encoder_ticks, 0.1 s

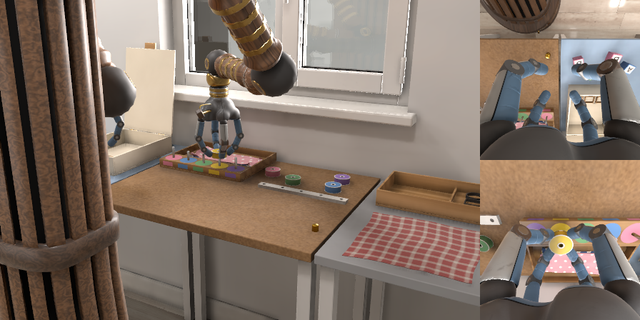R joints 17 41 -74 79 39 -91 9, 647 31 83, 0 0 -100, 71 71 0, 43, tips 0 -29 178, 32 1 179, 0 33 178, -30 1 178. L joints -92 42 130 136 -31 -104 -100, 359 286 149, 0 0 -100, -71 70 0, 70, tips 0 45 179, 45 0 178, 0 -45 179, -45 0 179. Torso joints 502. Base. Camera -700 -824 560, 82 48 -30, 50 -87 0
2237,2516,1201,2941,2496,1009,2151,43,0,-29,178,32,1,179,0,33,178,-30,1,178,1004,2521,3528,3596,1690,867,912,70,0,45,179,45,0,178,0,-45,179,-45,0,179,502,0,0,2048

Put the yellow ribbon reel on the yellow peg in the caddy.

2235,2514,1201,2935,2494,1015,2149,28,0,-18,172,14,0,171,0,16,171,-15,1,171,1004,2521,3528,3596,1690,867,912,70,0,45,179,44,0,178,0,-45,178,-45,0,179,502,0,0,2048
